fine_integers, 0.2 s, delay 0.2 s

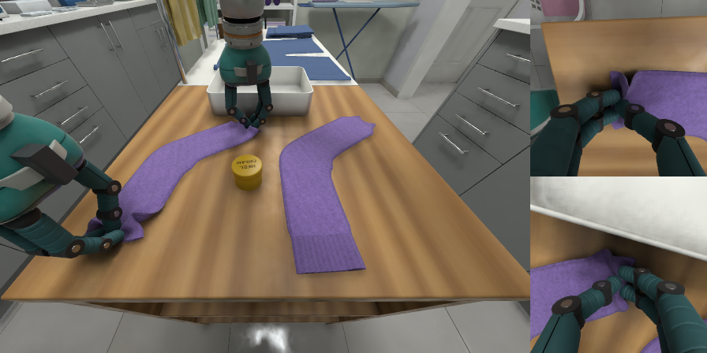R 544 35 19, 10 1 -100, 32 -95 2, 0, tips 0 -5 146, 12 7 148, -12 8 146. L 288 201 19, 1 0 -100, 100 -9 1, 0, tips 0 4 146, 12 -7 147, -12 -6 147. Base. Head 0 48. Camera 186 0 231, 67 0 -74, 0 -100 0
54375,3482,1895,30912,5071,1522,0,0,-507,14623,1151,710,14828,-1152,752,14648,28804,20097,1890,23108,21167,187,0,0,436,14598,1152,-690,14697,-1151,-635,14697,0,0,0,2,8388

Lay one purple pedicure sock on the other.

54170,3173,3398,30906,5057,1500,0,0,1288,13654,1151,-1006,14042,-1152,-381,14091,28703,19896,3592,23122,21147,183,50,0,-1219,13741,1152,655,14128,-1151,622,14134,7,-1,0,-2,8382
